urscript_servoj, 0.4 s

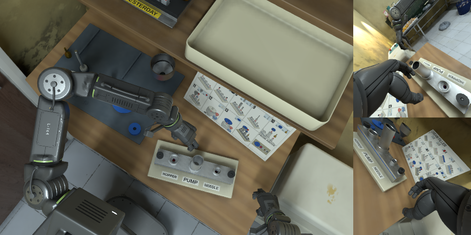R joints 120 87 -117 115 102 -56 -15, 453 -336 127, 0 0 -100, 77 64 0, 33, tips 13 17 104, 20 62 105, 5 62 105, -8 34 55, -18 32 50. L joints 121 31 -111 106 127 -44 -24, 452 -10 197, 2 0 -100, -10 99 0, 47, tips 13 -10 104, 20 -69 105, 6 -69 105, -8 -34 53, -18 -32 48. Torso joints 724. Base. Camera 182 -125 1251, 29 17 -94, 60 -80 5
servoj([2.0872, 1.5234, -2.0370, 2.0072, 1.7725, -0.9741, -0.2631]) # right
rq_move(152) # right
set_thumb([0.013, 0.017, 0.104]) # right
set_index([0.020, 0.062, 0.105]) # right
set_middle([0.005, 0.062, 0.105]) # right
set_ring([-0.008, 0.034, 0.055]) # right
set_little([-0.018, 0.032, 0.050]) # right
servoj([2.1077, 0.5415, -1.9436, 1.8473, 2.2198, -0.7640, -0.4127]) # left
rq_move(108) # left
set_thumb([0.013, -0.010, 0.104]) # left
set_index([0.020, -0.069, 0.105]) # left
set_middle([0.006, -0.069, 0.105]) # left
set_ring([-0.008, -0.034, 0.053]) # left
set_little([-0.018, -0.032, 0.048]) # left
set_torso([0.724])
set_base([0.000, 0.000, 0.0000])

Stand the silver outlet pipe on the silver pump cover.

servoj([2.0868, 1.5232, -2.0373, 2.0052, 1.7730, -0.9746, -0.2642]) # right
rq_move(151) # right
set_thumb([0.014, 0.016, 0.104]) # right
set_middle([0.006, 0.062, 0.105]) # right
set_little([-0.017, 0.032, 0.050]) # right
servoj([2.1864, 0.8549, -2.0826, 1.9489, 2.1494, -0.7963, -0.3871]) # left
rq_move(129) # left
set_thumb([0.013, -0.013, 0.105]) # left
set_index([0.020, -0.066, 0.105]) # left
set_middle([0.006, -0.066, 0.105]) # left
set_ring([-0.008, -0.034, 0.056]) # left
set_little([-0.018, -0.032, 0.050]) # left
set_base([0.000, 0.000, -0.0002])
